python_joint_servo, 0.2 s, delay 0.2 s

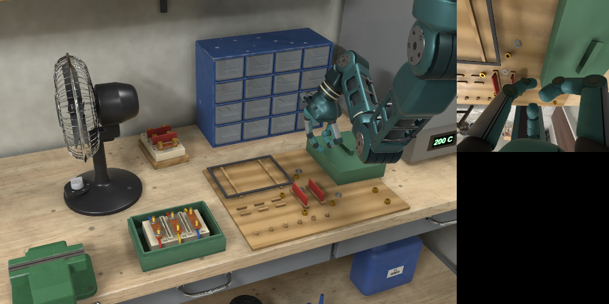R joints 51 27 88 38 -109 112, 390 -300 110, -10 1 -100, -84 -53 8, 10, tips 0 0 152, 17 10 112, -17 10 113. Torso joints 824. Base. Camera -69 836 833, 48 -70 -53, -82 -57 2
arm.servo_j([0.894, 0.463, 1.534, 0.662, -1.896, 1.956])
arm.gripper.move(0.010)
arm.move_thumb(0.000, 0.000, 0.152)
arm.move_index(0.017, 0.010, 0.112)
arm.move_middle(-0.017, 0.010, 0.113)
torso.move(0.824)
base.move(0.000, 0.000, 0.000)

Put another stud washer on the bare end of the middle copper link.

arm.servo_j([0.717, 0.345, 1.629, 0.580, -1.839, 2.138])
